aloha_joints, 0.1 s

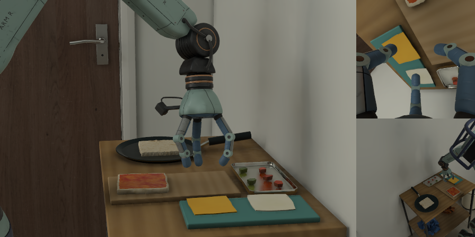R joints -3 16 105 -22 52 -10, 446 -52 86, -2 -29 -96, 89 44 -15, 70, tips 0 -43 147, 37 21 147, -37 22 147. Torso joints 152. Base. Camera 143 -1168 457, 21 95 -24, 98 -22 0
[-0.044, 0.286, 1.825, -0.384, 0.903, -0.181, 0.49, 0.000, -0.043, 0.147, 0.037, 0.021, 0.147, -0.037, 0.022, 0.147, 0.152, 0.000, 0.000, 0.000]

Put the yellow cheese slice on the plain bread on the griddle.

[0.061, 0.292, 1.819, -0.339, 0.859, -0.308, 0.49, 0.000, -0.043, 0.147, 0.038, 0.021, 0.147, -0.037, 0.022, 0.147, 0.152, 0.000, 0.000, 0.000]
